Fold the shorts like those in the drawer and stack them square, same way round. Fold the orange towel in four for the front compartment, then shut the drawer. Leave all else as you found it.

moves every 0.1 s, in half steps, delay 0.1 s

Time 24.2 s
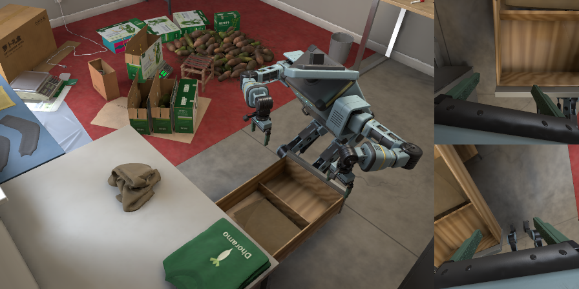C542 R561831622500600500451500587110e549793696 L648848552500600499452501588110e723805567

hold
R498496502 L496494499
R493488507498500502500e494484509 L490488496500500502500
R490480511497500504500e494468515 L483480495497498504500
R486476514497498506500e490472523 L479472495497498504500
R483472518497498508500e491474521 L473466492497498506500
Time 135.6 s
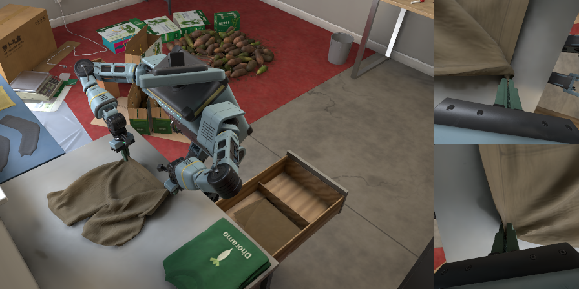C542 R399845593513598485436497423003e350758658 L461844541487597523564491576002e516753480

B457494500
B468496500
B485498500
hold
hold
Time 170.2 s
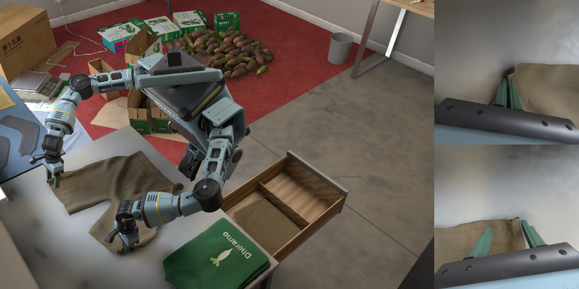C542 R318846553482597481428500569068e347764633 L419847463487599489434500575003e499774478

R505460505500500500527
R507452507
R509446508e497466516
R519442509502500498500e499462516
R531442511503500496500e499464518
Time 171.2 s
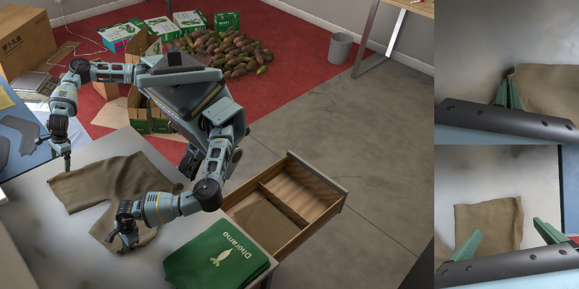C542 R333819558486598485427500568110e346749642 L419847464487599489434500575003e499773478

R588444518507500493500e508462501
R586444518509500491500e510458500
R589446516509498491500e511462494
R588448518509498491500e511466496
R589442516507498493500
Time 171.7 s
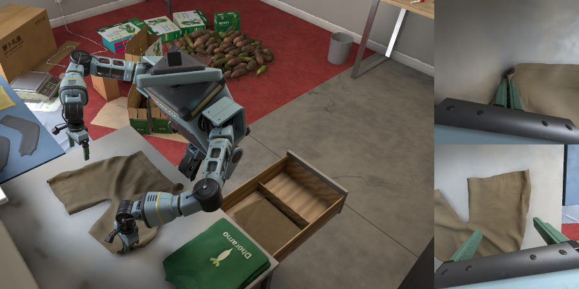C542 R357804563492599492426500568110e348739643 L419847464488599489434500575003e499774478

R589444516507498493500
R586446518507498493500
R582448517507498493500
R579450515507498493500e519464483
R573454514507498493500e521462483
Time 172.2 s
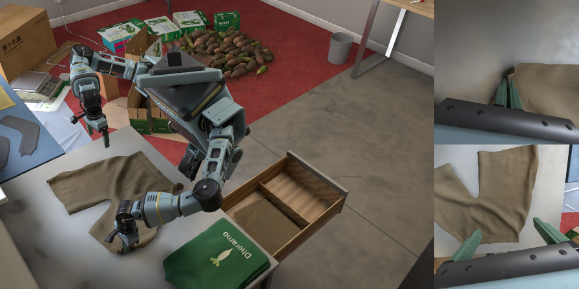C542 R380789567497600498425500566110e352730640 L419847463487599489434500575003e499774478

R565458512507500493500
R559462511505500495500
R551468510505498495500
R545472509
R539476508503500496500
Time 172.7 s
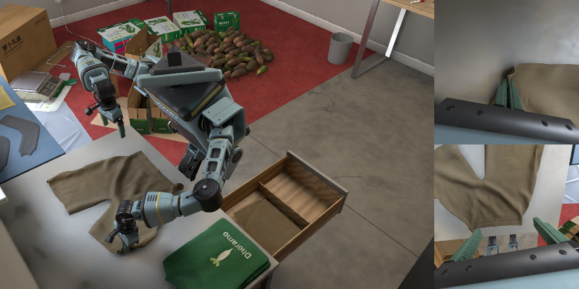C542 R397778571502600503425500566110e357722636 L419847464487599489434500575003e499774478

R531480507503500496500
R523484506
R514490502502500498500
hold
hold
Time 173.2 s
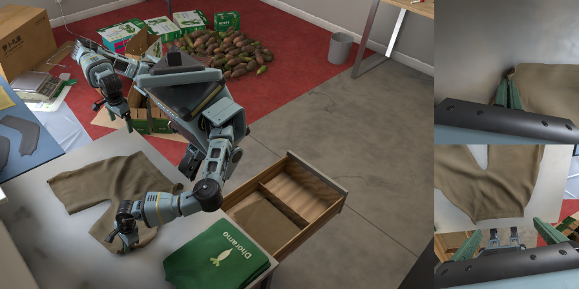C542 R404773572504600505424500566110e359719634 L419847464487599489434500575003e499774478

hold
hold
Re493514495
Re488528488
R500502498500498500460e486532486
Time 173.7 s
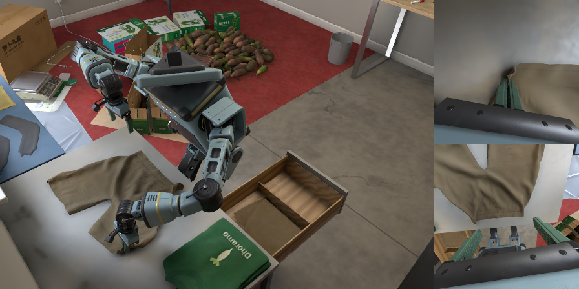C542 R404773572505600505424500566110e359720633 L419846464487599489434500575003e499774478

R507508493500496500460e494518485
R514512490500496502460e501508482
R521520485498494502469e506506475
R526524480498492502500
R530530474498490502500
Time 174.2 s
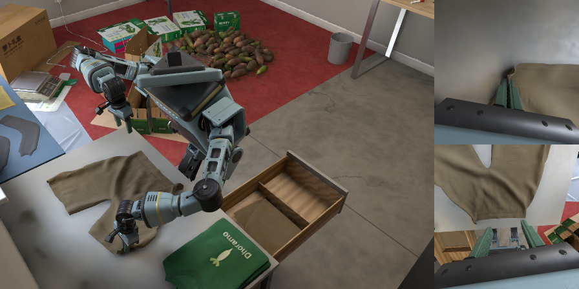C542 R408776569504600504422500562057e358724628 L419846463487599489434500575003e499774478

R535534471496488501500
R540538468496486501500
R544544463496484501500
R549548457496484501500
R554552456493482503500e534512439
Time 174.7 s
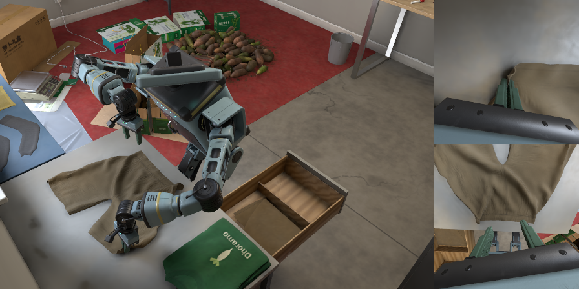C542 R418787561502600502414501552057e362728616 L419847464487599489434500575003e499774478

R556554454493480503500
R558554455493480503500
R558556453494482501500
R556554452494482501500
R556554454493480503500
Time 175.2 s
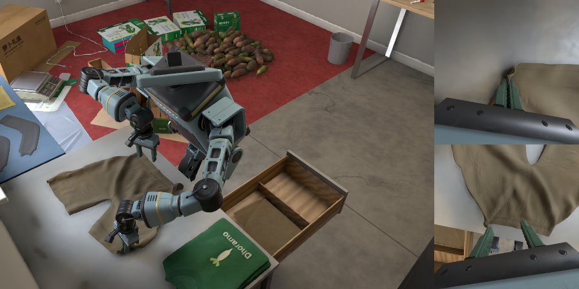C542 R433801548500600497407501536057e372733598 L419847464487599489434500575003e499774478

R556554454493480503500e553524448
R554558456494482501500
R547560459494482501500
R538562468496488501500e532560465
R528560474e521580471
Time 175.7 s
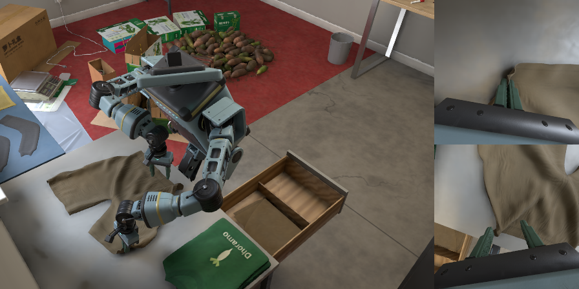C542 R447817537499600492402500519057e385742585 L419847463487599489434500575003e499774478

R519558483e513580480
R514554486e514570486
R512550490e509566491
R509542491e509560495
R505534493e507548497
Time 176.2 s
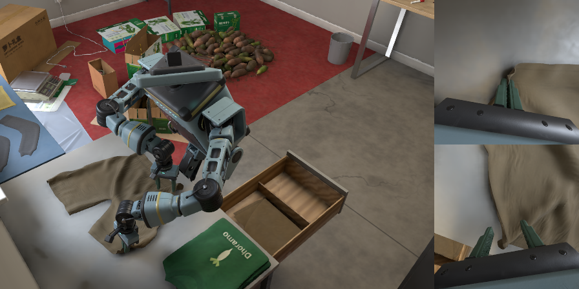C542 R452831532499600491402500519057e389761579 L419847464487599489434500575003e499774478

R505524493e506534499
R503516496e506522499
hold
hold
hold
